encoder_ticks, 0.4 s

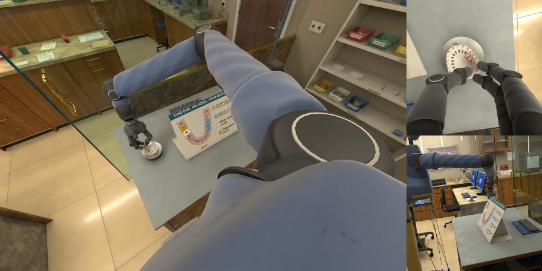R joints 86 35 -107 98 -72 -2 90, 726 -176 975, -8 2 -100, 45 89 -2, 3, tips 0 -15 176, 15 15 179, -15 7 177. Torso joints 918. Base. Head -45 52. Camera 112 -60 1727, 43 -43 -79, -71 -71 0
3021,2448,833,3167,1225,2026,3068,3,0,-15,176,15,15,179,-15,7,177,918,0,0,2048,1535,2639

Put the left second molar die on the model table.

3017,2447,832,3162,1227,2025,3066,0,0,-9,174,15,7,176,-15,7,177,918,0,0,2048,1536,2639
